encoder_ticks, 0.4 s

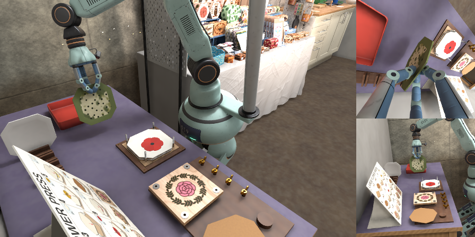R joints 29 11 94 24 77 -125, 412 -133 182, 1 35 -94, 4 93 35, 0, tips 0 -7 148, 6 6 147, -7 6 146. Torso joints 149. Base. Camera 690 650 560, -56 -62 -54, -75 66 1
2382,2174,3119,2326,2919,625,0,0,-7,148,6,6,147,-7,6,146,149,0,0,2048

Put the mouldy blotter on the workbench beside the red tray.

2408,2220,3063,2320,2924,610,0,0,5,142,-6,-3,139,4,-2,139,149,0,0,2048
